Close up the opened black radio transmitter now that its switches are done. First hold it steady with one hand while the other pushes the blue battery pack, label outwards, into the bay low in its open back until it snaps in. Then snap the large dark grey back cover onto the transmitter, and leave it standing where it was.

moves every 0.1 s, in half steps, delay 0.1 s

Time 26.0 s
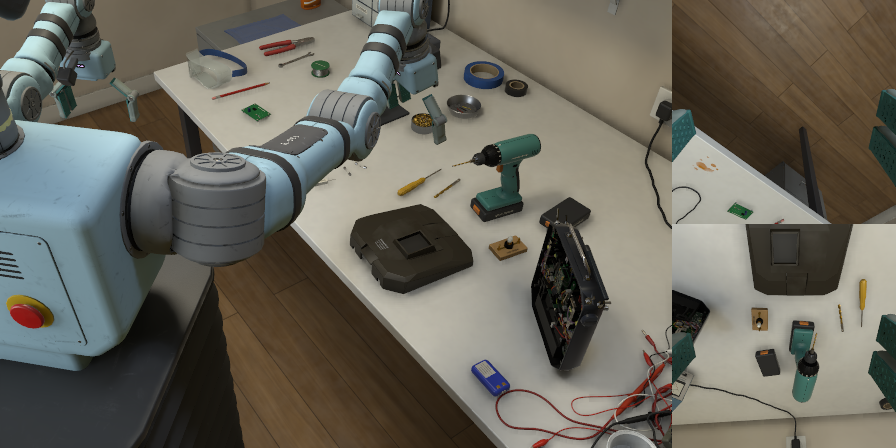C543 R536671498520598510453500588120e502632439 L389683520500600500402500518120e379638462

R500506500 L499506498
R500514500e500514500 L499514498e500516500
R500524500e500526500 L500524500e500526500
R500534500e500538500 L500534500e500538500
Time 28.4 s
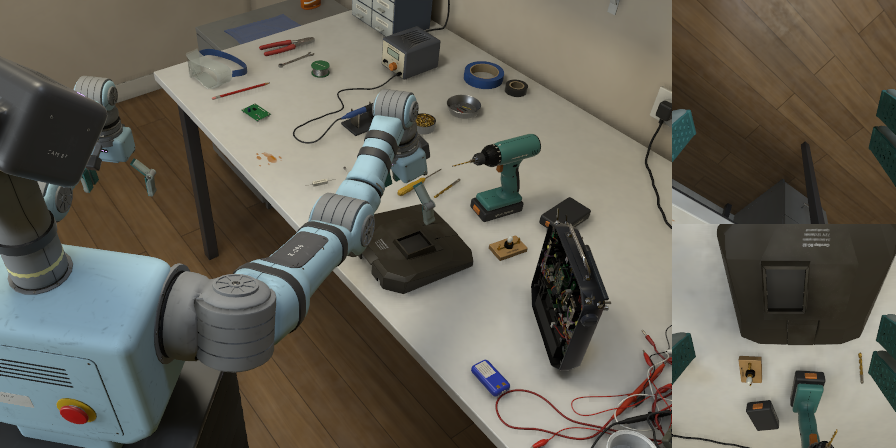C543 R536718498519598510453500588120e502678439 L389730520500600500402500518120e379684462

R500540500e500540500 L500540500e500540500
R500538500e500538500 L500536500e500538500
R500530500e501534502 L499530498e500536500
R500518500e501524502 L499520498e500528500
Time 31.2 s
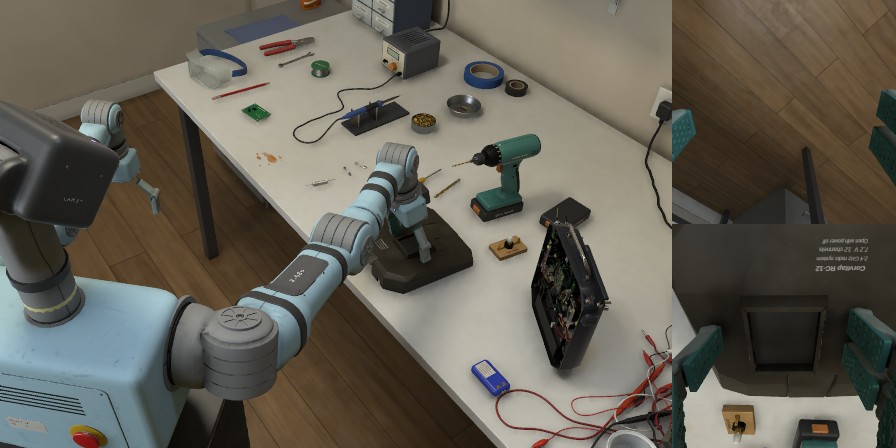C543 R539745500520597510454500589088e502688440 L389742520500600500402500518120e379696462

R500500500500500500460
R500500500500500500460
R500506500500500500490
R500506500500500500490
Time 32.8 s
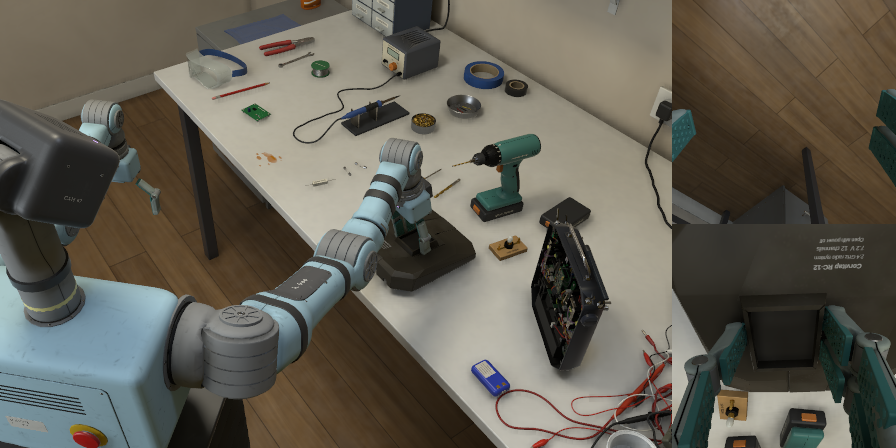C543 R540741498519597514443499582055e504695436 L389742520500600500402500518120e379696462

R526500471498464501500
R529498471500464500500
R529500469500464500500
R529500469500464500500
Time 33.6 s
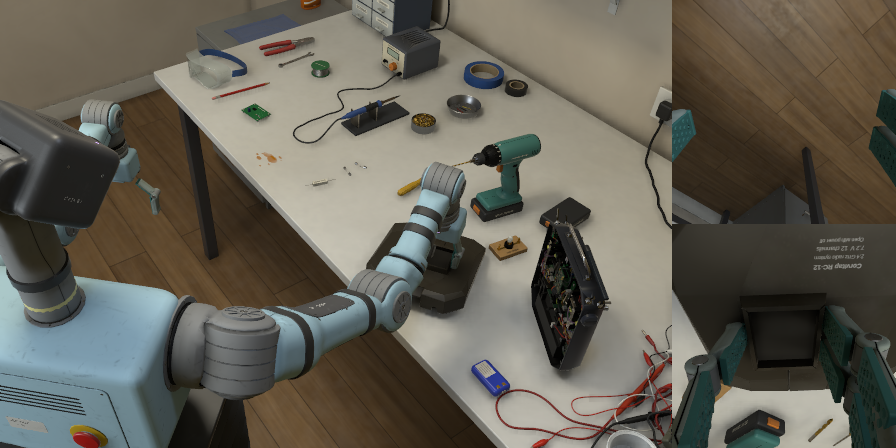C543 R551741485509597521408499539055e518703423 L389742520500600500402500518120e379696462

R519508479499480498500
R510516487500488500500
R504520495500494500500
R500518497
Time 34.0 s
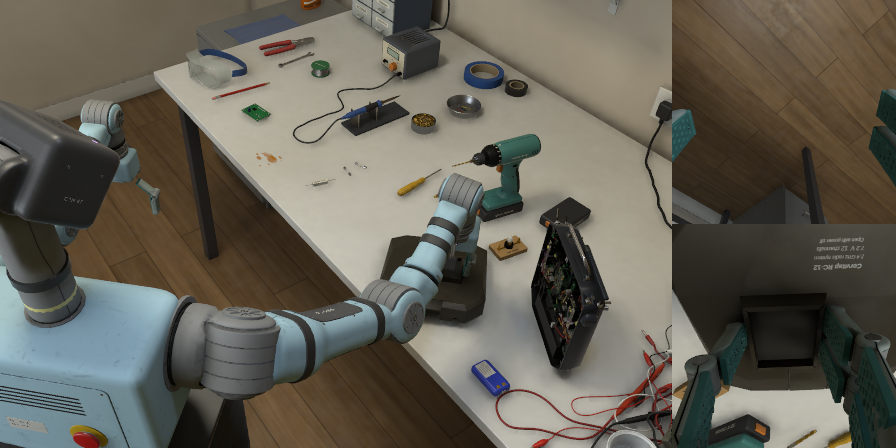C543 R556743480505597522403500522055e521703418 L389742520500600500402500518120e379696462

R499510498
hold
hold
R500506500499500498533
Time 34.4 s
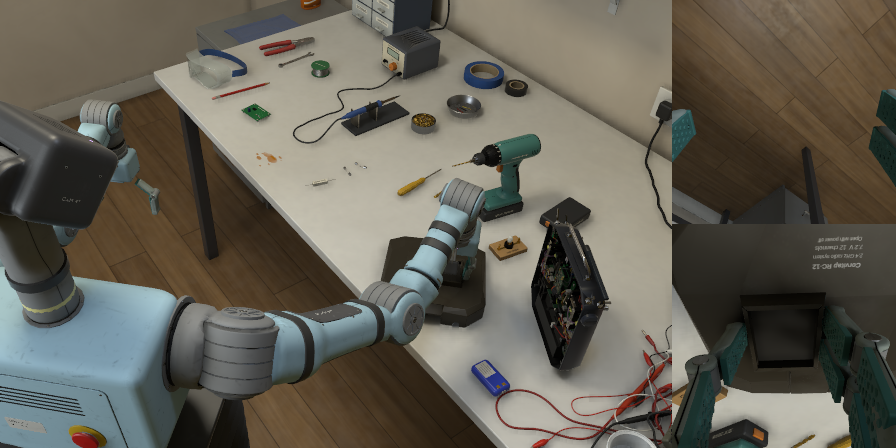C543 R556744480504597523402499522055e522703418 L389742520500600500402500518120e379696462

R500502500
hold
R500496500
R500482500
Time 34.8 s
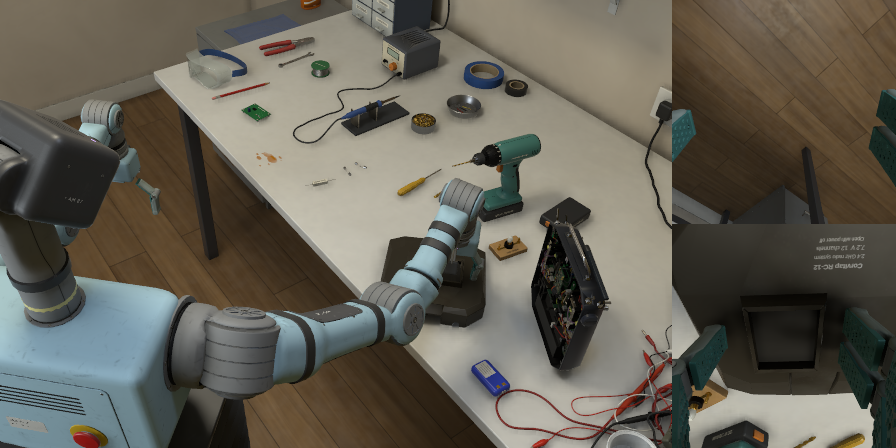C543 R556745480505597522402500522088e521703418 L389742520500600500402500518120e379696462

R502466496500500497500
R510452490496500485500
R519446486493498470500
R525448479491498457500
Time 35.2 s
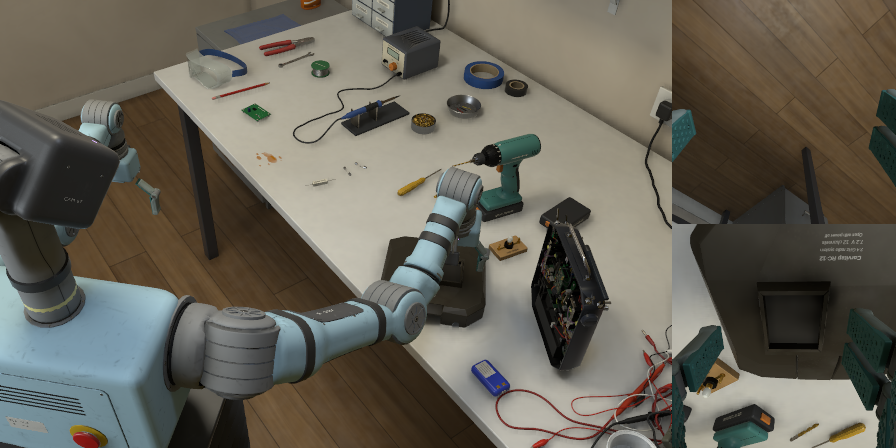C543 R557736478513597521403508521088e522703418 L389742520500600500402500518120e379696462

R528450474489498448500
R529450471490498446500
R527450470490498446500
R525448464488500444500
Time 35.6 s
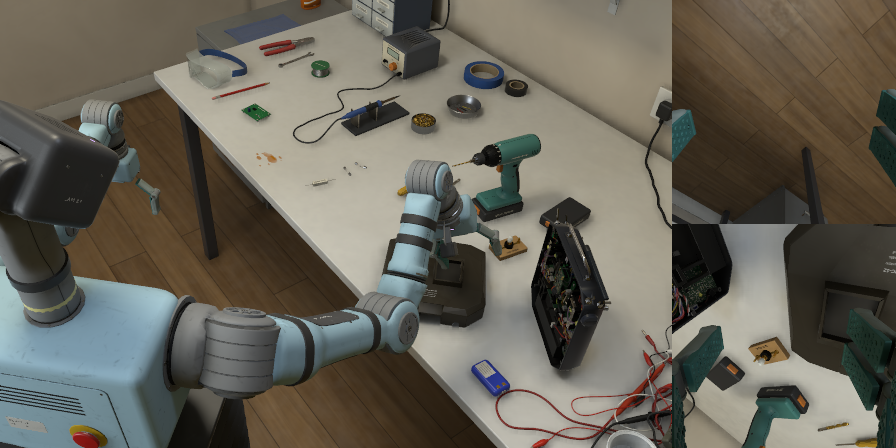C543 R563725473548586516412545518088e520708417 L389742520500600500402500518120e379696462

R522444459487500442500
R518438457486500444500
R516434454486502444500
R510434453486502444500
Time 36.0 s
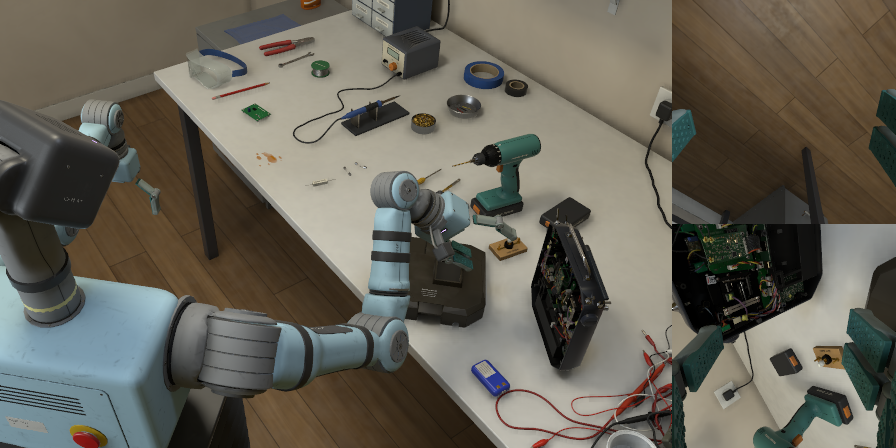C543 R568712464579561510438578511088e516715413 L389742520500600500402500518120e379696462

R509434451484502445500
R508438454486504451500
R506448461489504456500
R503460470492504466500
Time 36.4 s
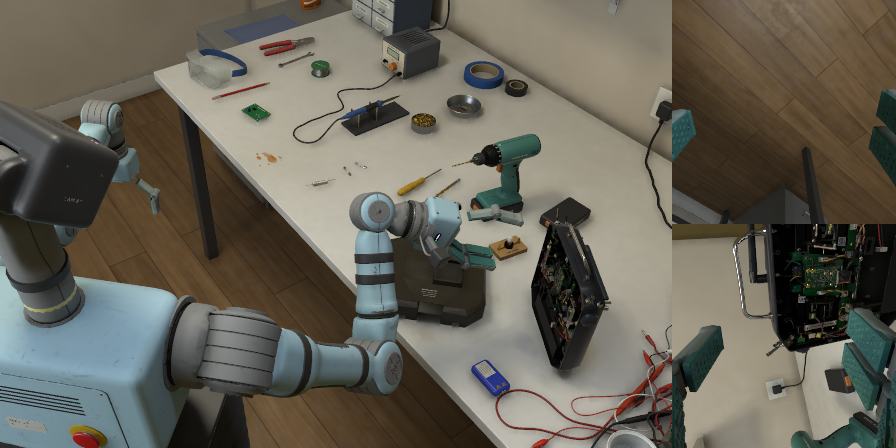C543 R569698454596528506472596503088e514722407 L389742520500600500402500518120e379696462

R503472480493504478500
R503486490496502488500
R500496497
hold
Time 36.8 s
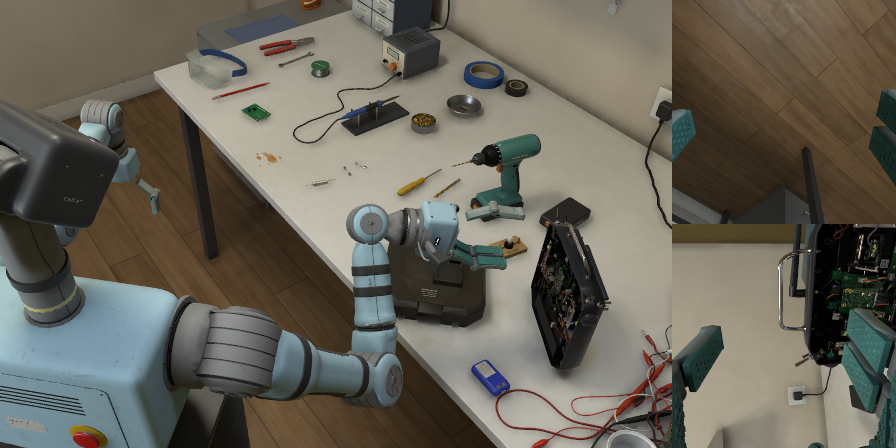C543 R570693450599515504485599499088e514724403 L389742520500600500402500518120e379696462

hold
R516502501500500500460
R531504502500500500460
R538504501500502500460
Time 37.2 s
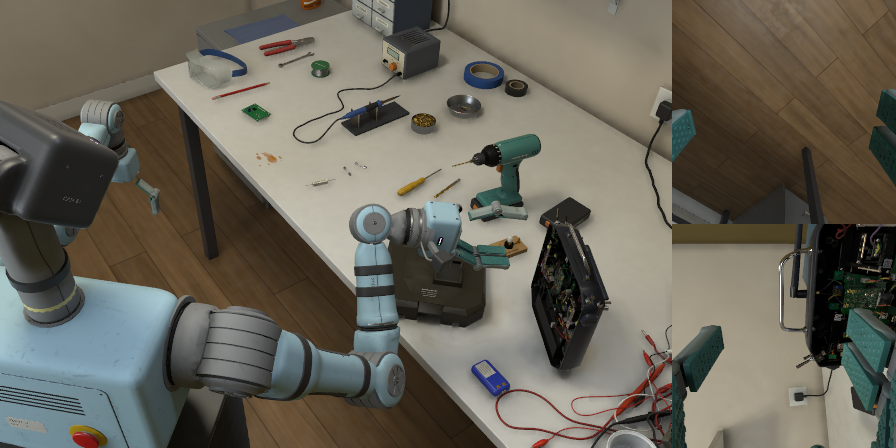C543 R572694451599514504486599499084e515724402 L389742520500600500402500518120e379696462

R540504503500500500460
R540504503500498500462
R541504502
R540504503500500500500
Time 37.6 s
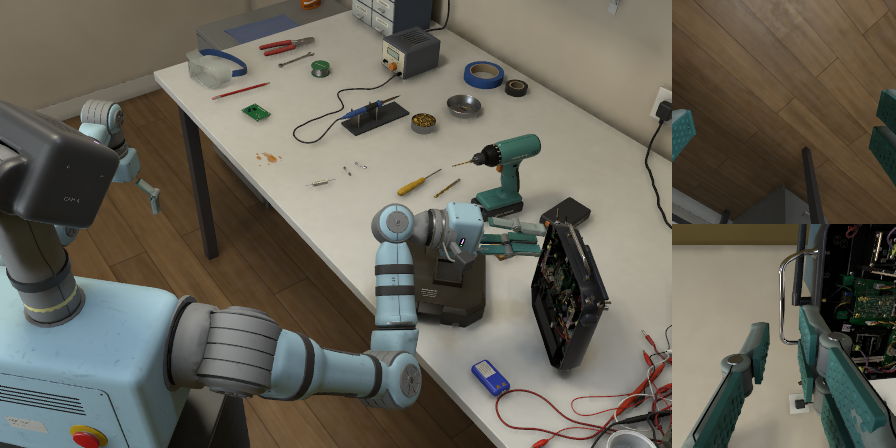C543 R581695452599514504486599499022e520720400 L389742520500600500402500518120e379696462

R540506503
R540506503
R537504503
R533502501
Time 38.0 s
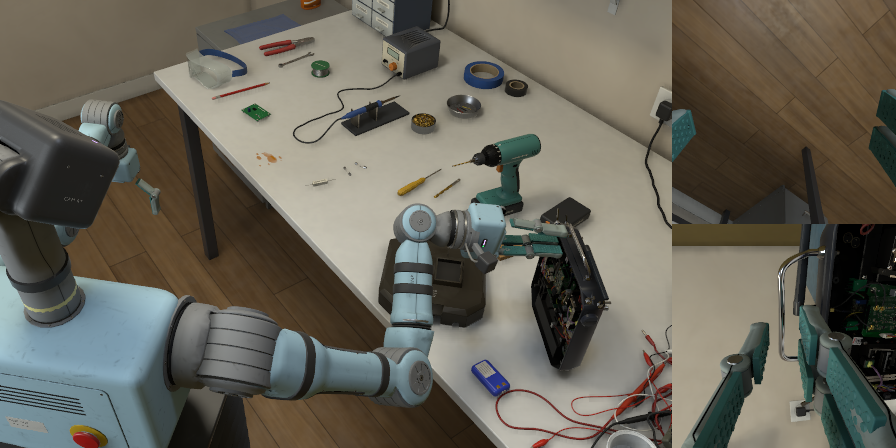C543 R590696452599514503486599500022e524717398 L389742520500600500402500518120e379696462

R528504501
R526502501
R523502501
R520502500
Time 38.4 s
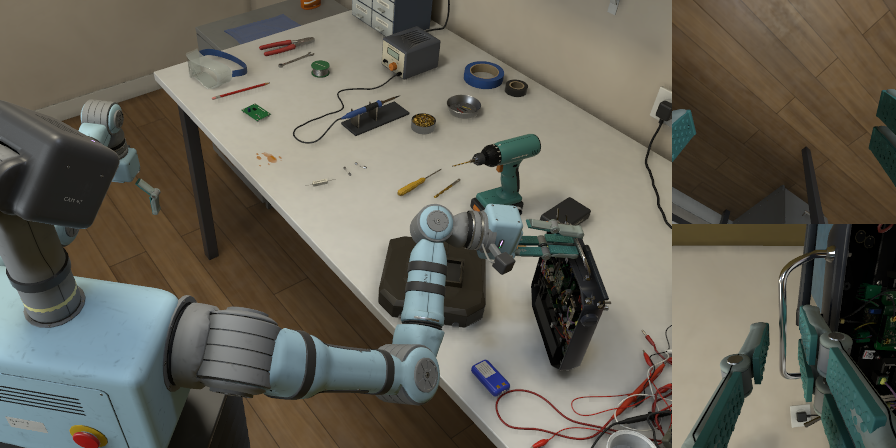C543 R597697453599514503486599500022e526714398 L389742520500600500402500518120e379696462

R517502500
hold
R502500499
hold
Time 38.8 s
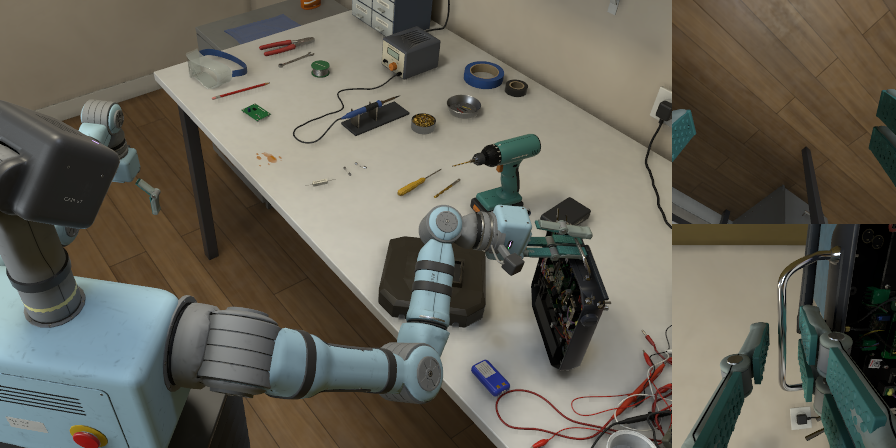C543 R599697453599514503486599500022e527713398 L389742520500600500402500518120e379696462

hold
R500500500500500500478
hold
hold
hold
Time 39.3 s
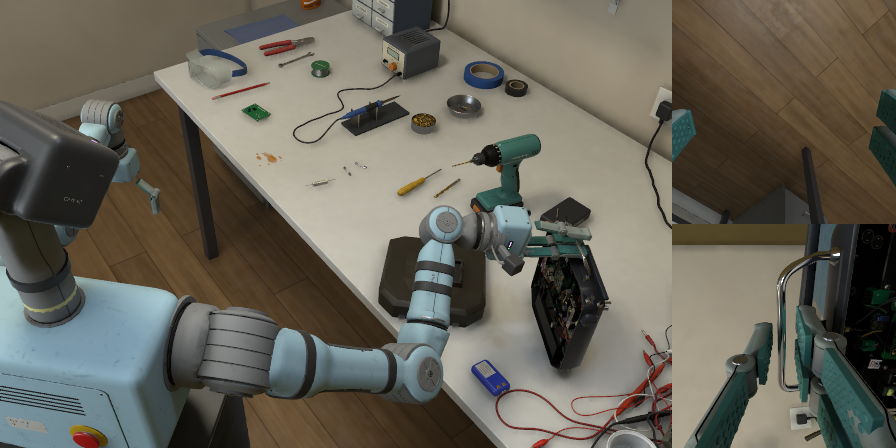C543 R600697453599514503486599499009e527713398 L389742520500600500402500518120e379696462

hold
hold
hold
hold
R507486500 L510492503505504496460
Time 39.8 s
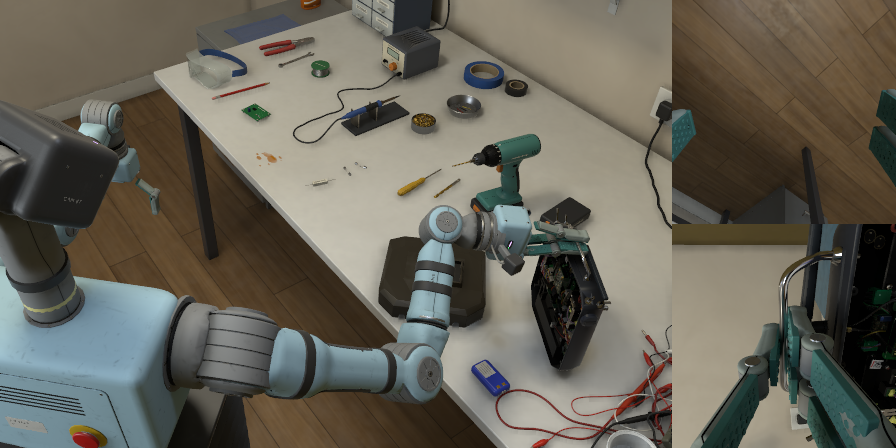C543 R599697453599514503486599499004e527713398 L389742520500600500402500518120e379696462

R514468502500498500500 L520482507510508493460
R503448518502490499500 L533470511517514490460
R481436534502482499500 L541460512522518486460
R454440549502472499500 L543456511524520482460
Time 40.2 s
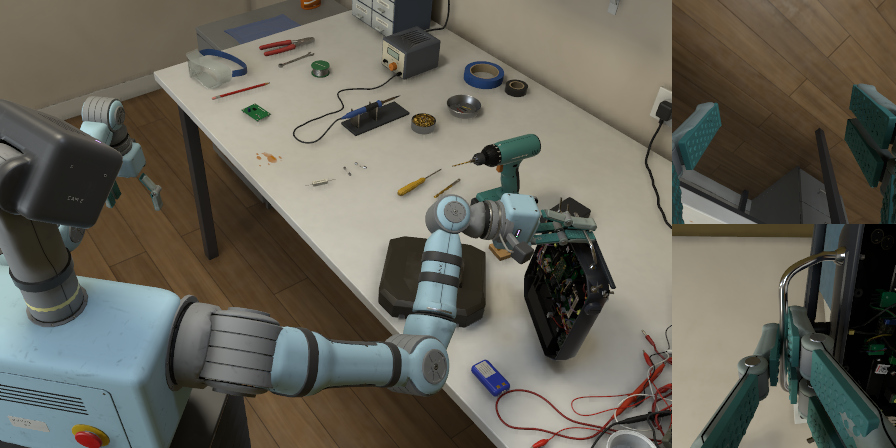C543 R601690456598515508485599499004e529710399 L395737522506599510403503526081e380699461

R434450559502464496500 L543456511524522482469
R425458563502462496500 L544454509525522484500
R428464561500462497500 L544454505525520484500
R430470560502462499500 L542452503527518483500
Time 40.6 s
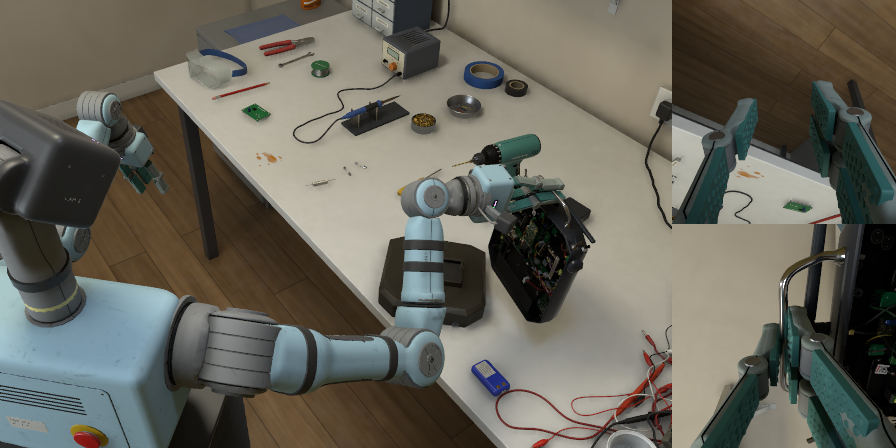C543 R587681469593515533486599495004e527710402 L405727524521594526410508542040e382702458

R428476558502462499500 L543452501527520483500
R426480557502460499500 L544452499524522482500
R427484556502460499500 L542450499524520482500
R429488555502462499500 L540450497525520484500
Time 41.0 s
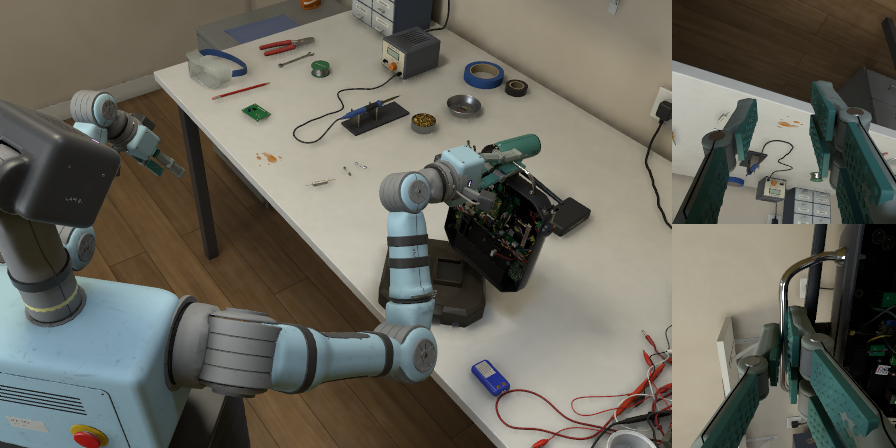C543 R572677482580515558488599492004e525711405 L415716524537584539418509557040e384706456

R429492555499462498500 L544448495527520483500
R426496555500460500500 L544446495527522483500
R425498553502460499500 L542446493527522483500
R425500553502460499500 L542446493527520483500
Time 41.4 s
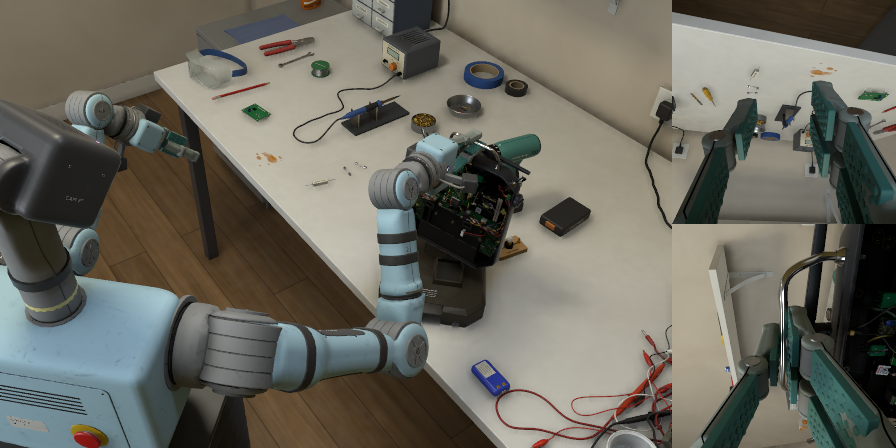C543 R557676494561515578491599489004e522712408 L425705524553570548429506570040e386707455

R426502552502460499500 L541448492527520483500
R424506551502460499500 L541448492527520483500
R422508550502460499500 L541446492527520483500
R420508549500460500500 L540444490529520481500
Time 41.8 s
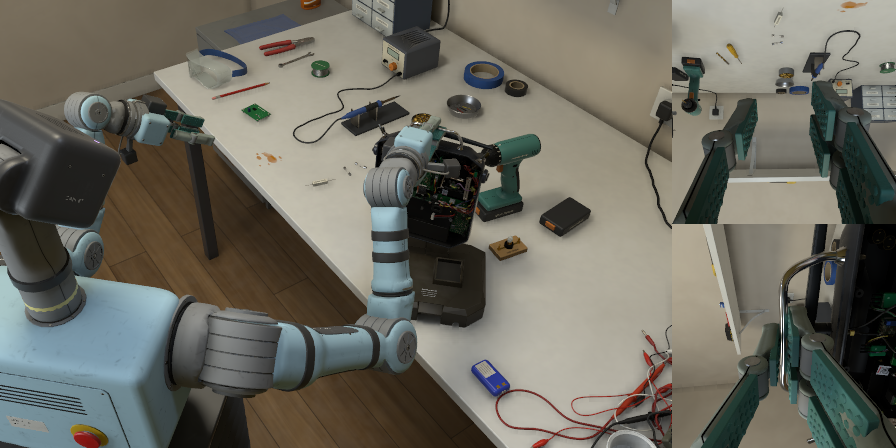C543 R541678506537514592495599487004e519714411 L434693522567553551440499580040e387708454

R421508548500462500500 L539446489529520481500
R418510548501462502500 L540446487527520483500
R418510548501462502500 L540446487527520483500
R418512548502460499500 L540444487529520481500
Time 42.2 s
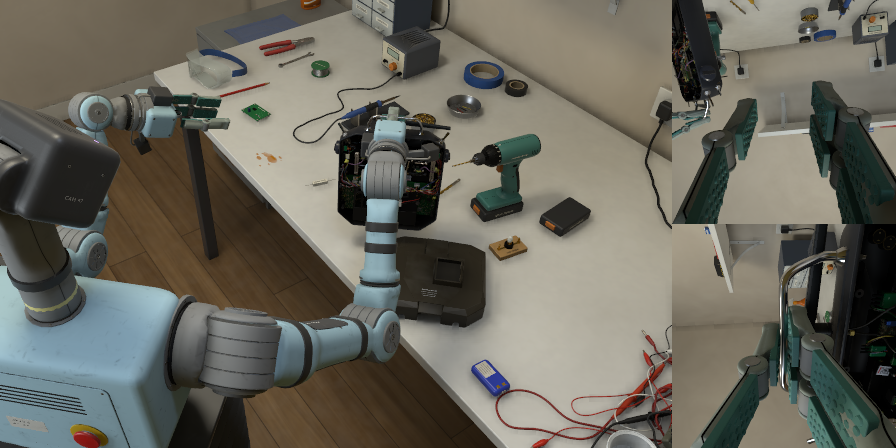C543 R524681518509514599498599486004e513715417 L444682520580534549452488587040e389708453

R416512547502460499500 L540444487527520483500
R416514547501464502500 L536450488524516485500
R416516547500464503500 L530456487522514486500
R423516540500468500500 L520468490516512488500
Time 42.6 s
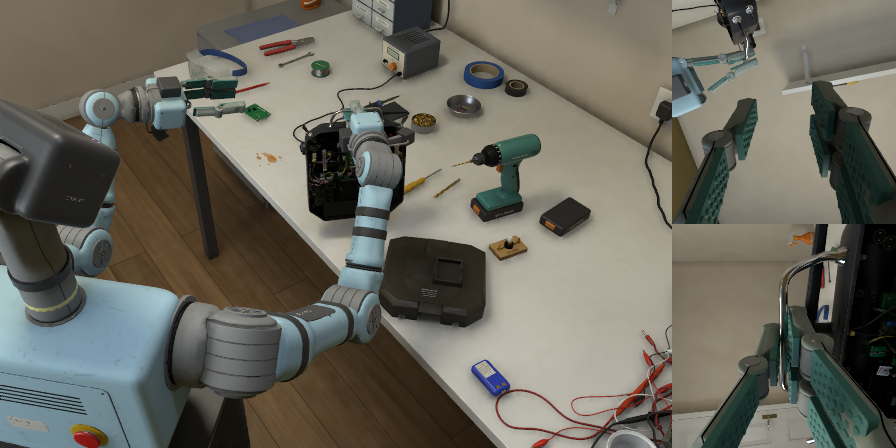C543 R507685529481514597503599486004e506713425 L452671518589516542462476589040e392706453

R428514534500472500500 L512478493511508492500
R434516529500474500500 L506488495
R443518524501478502500
R465522513500488500500
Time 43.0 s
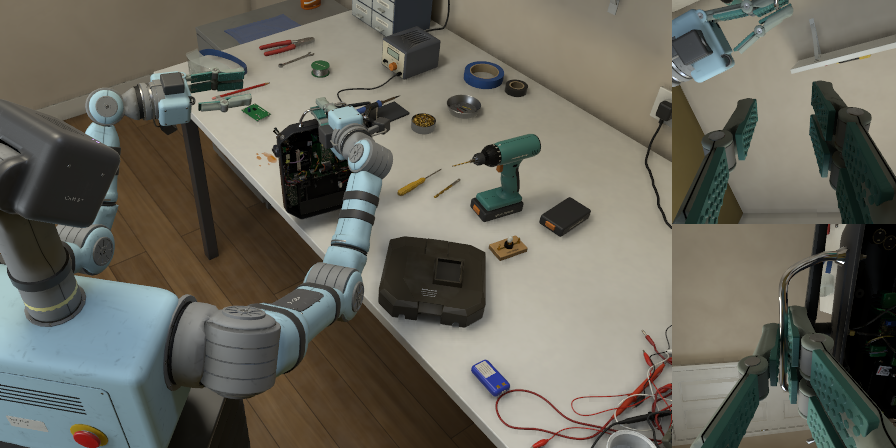C543 R492690538461514591506599487004e499708432 L455667517592509539465472589040e393705454

R482524503498494501500
R492524499
R498520497
R500514497
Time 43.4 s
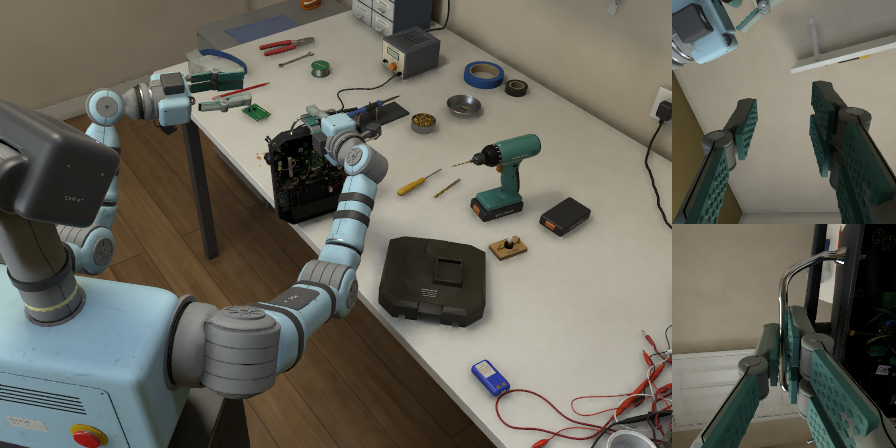C543 R488696539457514589506599487004e497708434 L455667517592509539465472589040e393705454

R499508498
R499508498
R502506499
R505508494
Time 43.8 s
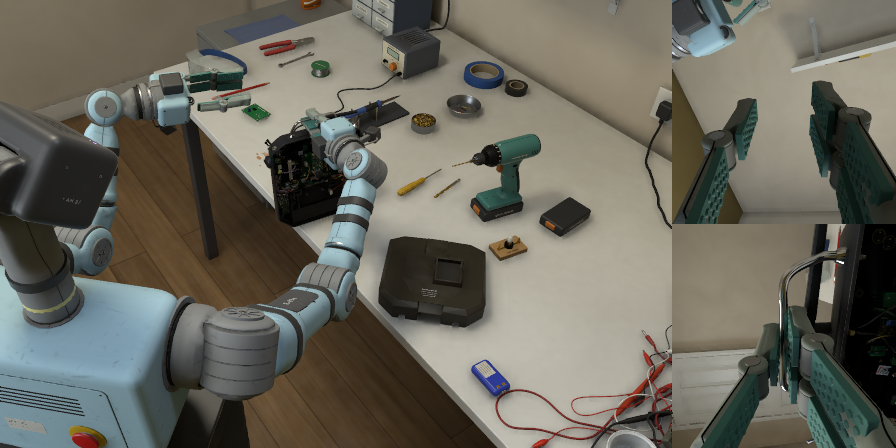C543 R488697539457513589506599488004e497709433 L455667516592509539465472589040e393705454

R508508487
R510508480
R512508479
R510508480
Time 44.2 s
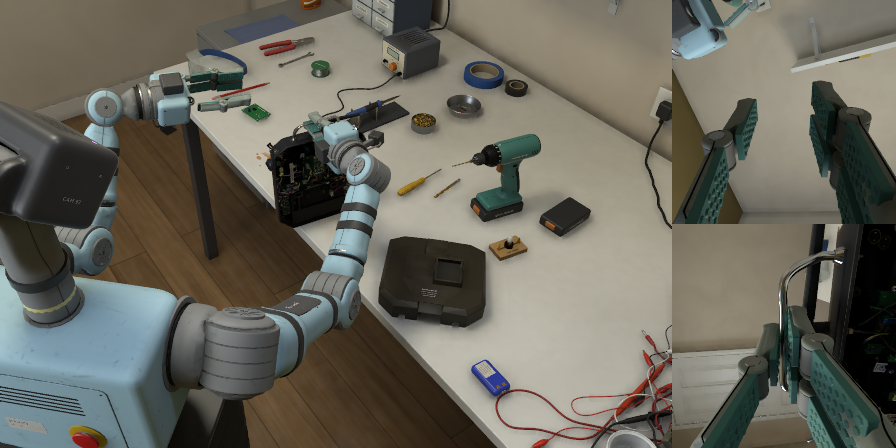C543 R490697535457513589506599488004e498711431 L455667516592509539465472589040e393705454

R506508485
R504506492
hold
hold
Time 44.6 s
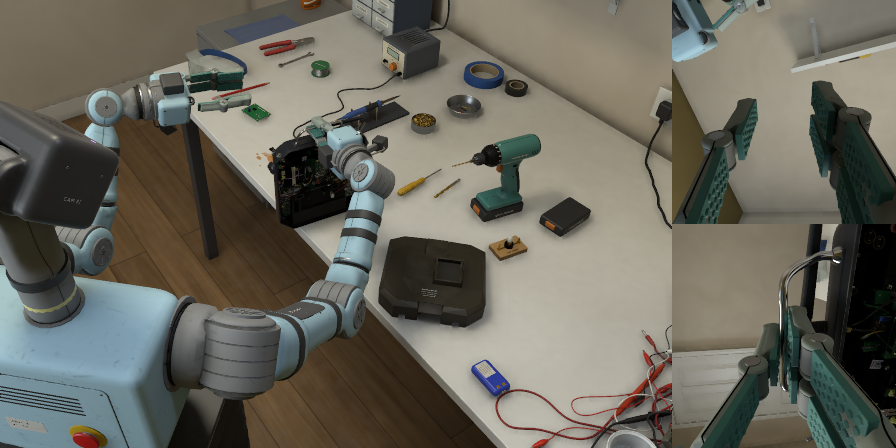C543 R491697532457513589506599488004e500713428 L455667516592509539465472589040e393705454

R500506500497500500516
R500504500
R500502500500500500500
R500500497
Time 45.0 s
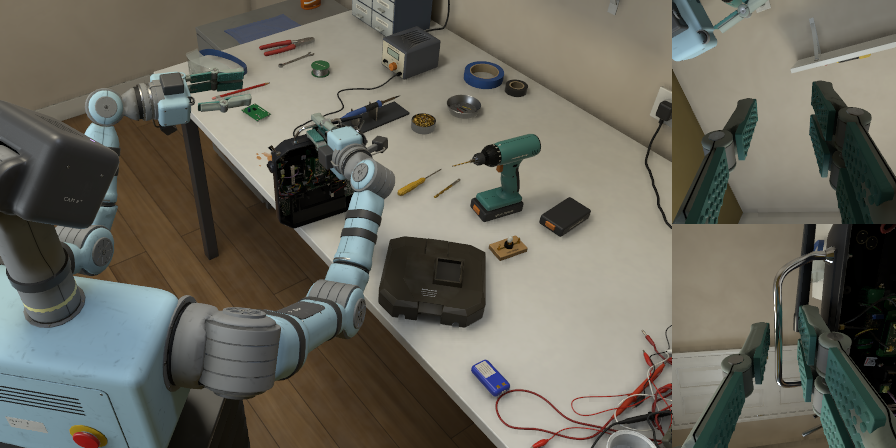C543 R491698532457514589506599487022e500713428 L455667517592509539465472589040e393705454

R505498486
R514496472
R526496454498500501500
R536498438494502502500
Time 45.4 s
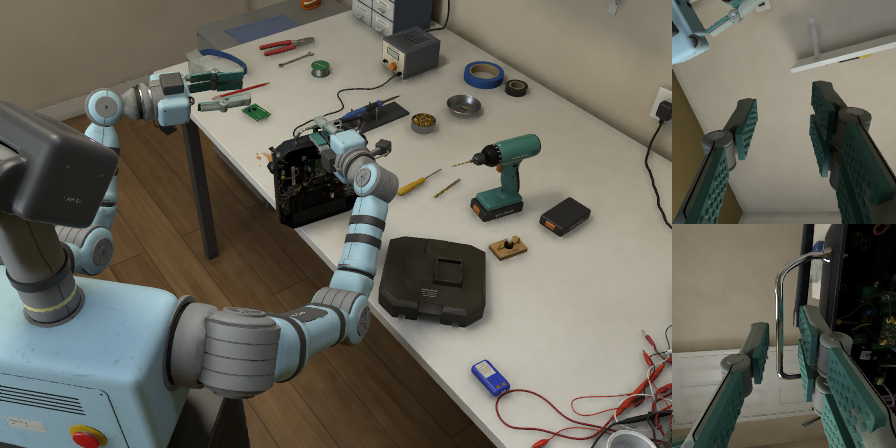C543 R494697528458514590506599487022e502715426 L455667517592509539465472589040e393705454

R547512433484510505500
R558526430472516509500
R563536431466520511500
R566540428463524510500
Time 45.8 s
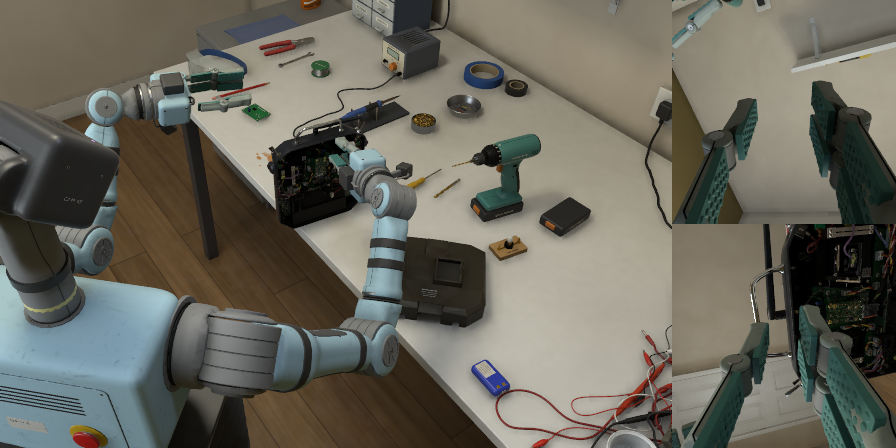C543 R505701513466526590500596472022e512718413 L455667517592509539465472589040e393705454

R566540428461526511500
R565540430461526511500
R565542427460528510500
R564542425460528510500
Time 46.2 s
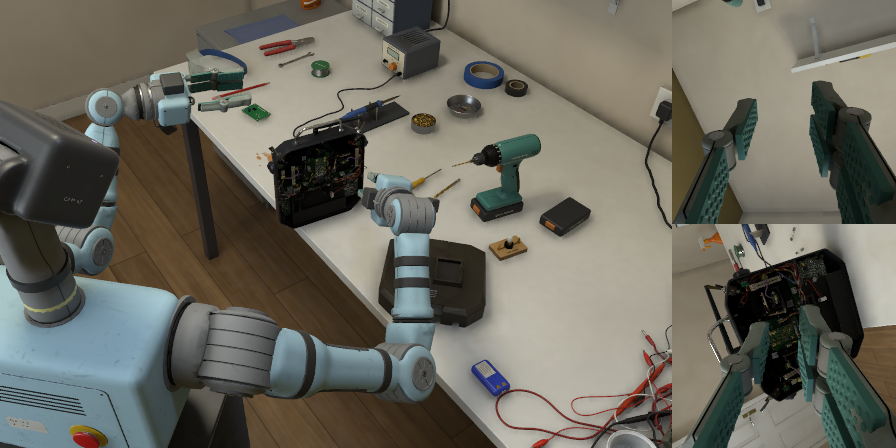C543 R519709497480548585484584449022e525715399 L455667517592509539465472589040e393705454

R566542424460528510500
R566540424462528509500
R565540422460530510500
R562538422460530510500
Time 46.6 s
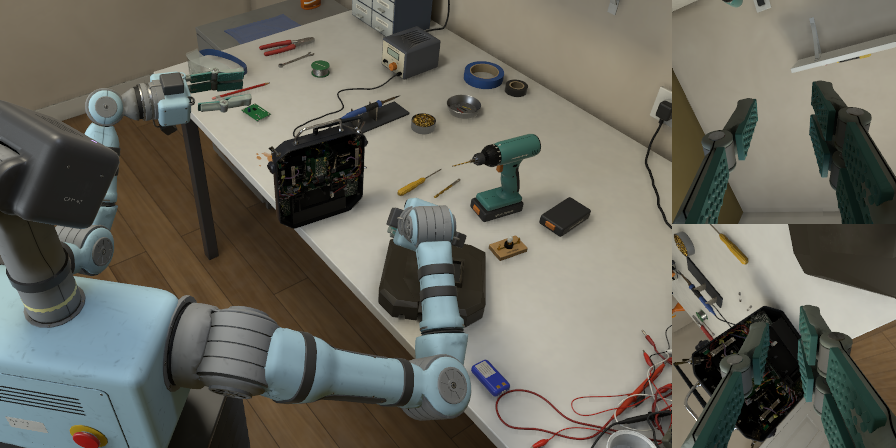C543 R533718480493569572465565433022e535706387 L455667517592509539465472589040e393705454

R561540418459530508500
R558538417459530508500
R561538415459530508500
R559538414460530510500
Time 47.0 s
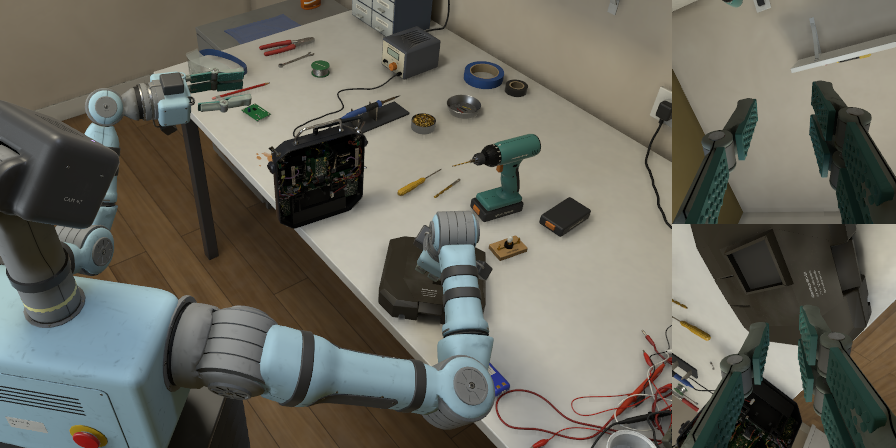C543 R546726463501587550445542428022e540696378 L455667517592509539465472589040e393705454

R556536414462532509500
R556536411463532507500
R555536412463530507500
R553534414465530506500
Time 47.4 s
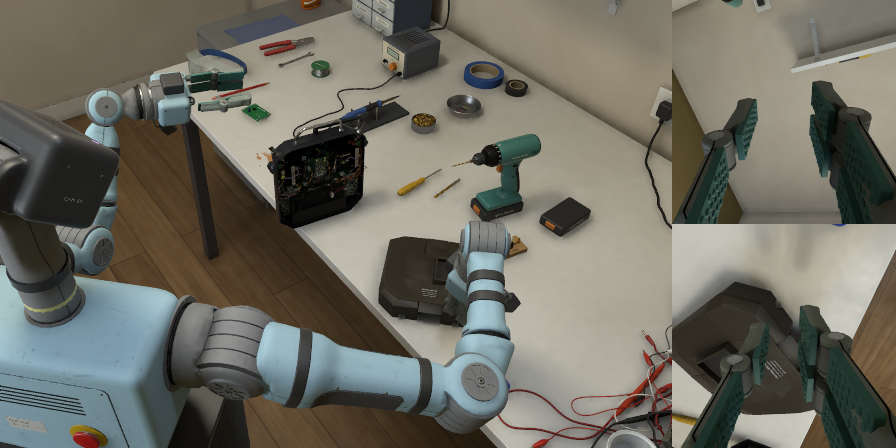C543 R558734445502597525427519434022e542689373 L455667517592509539465472589040e393705454

R545530420469528505500
R536524431474522505500
R525518447480516503500
R515510466486512501500
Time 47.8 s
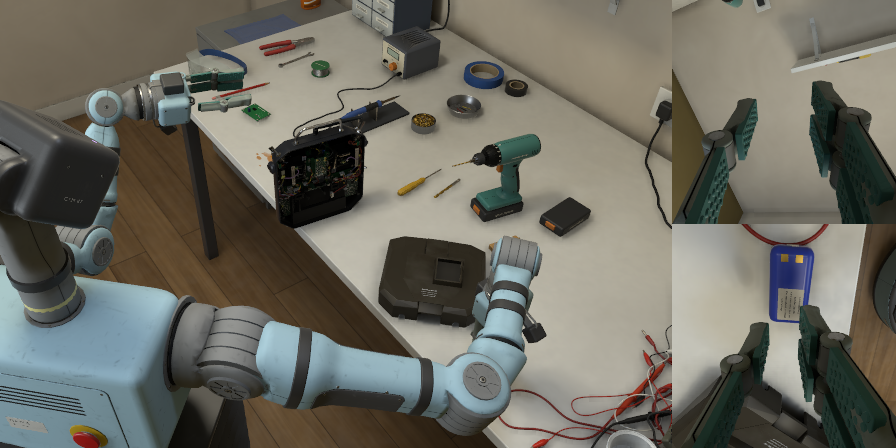C543 R568741429500600505416502446022e543687372 L455667516592509539465472589040e393705454

R509504481
hold
R499500498
hold
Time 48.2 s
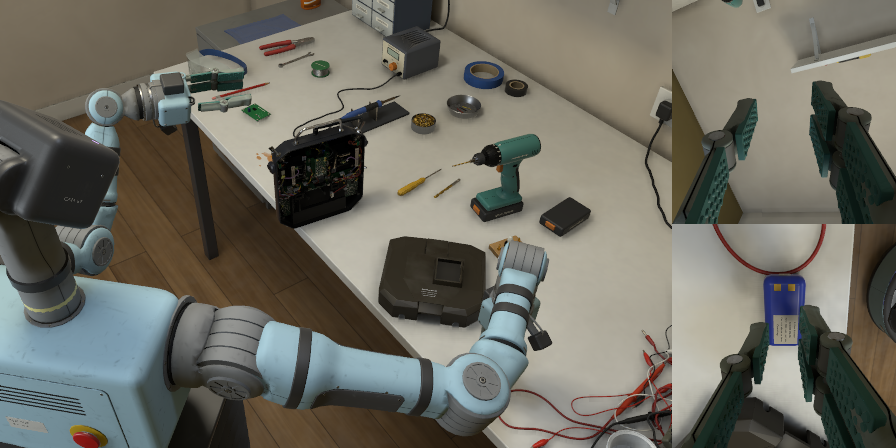C543 R569742426500600500414500450022e543688372 L455667517592509539465472589040e393705454

R500500500500500500534
hold
hold
hold
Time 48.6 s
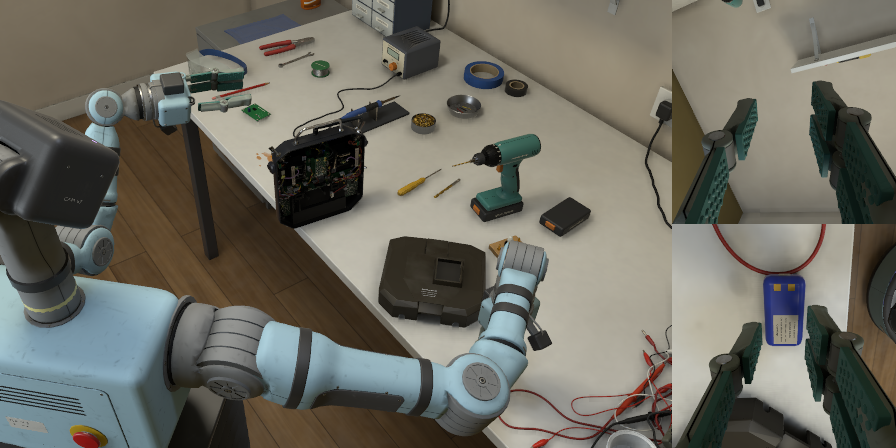C543 R569742426500600500414500450050e543688372 L455667517592509539465472589040e393705454

hold
hold
R499502498
R497514500
R497526502500502500500
